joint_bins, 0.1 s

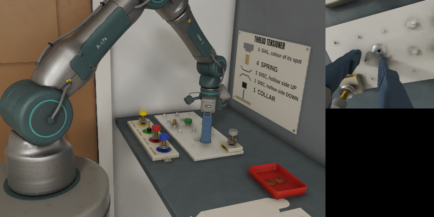R joints 27 44 92 -2 46 54, 557 -278 26, -4 0 -100, 98 18 -4, 44. Torso joints 124. Base. Camera -550 -507 517, 89 32 -33, 34 -94 2

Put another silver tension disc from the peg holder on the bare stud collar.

128 127 129 129 128 133 124 128 128 128 128
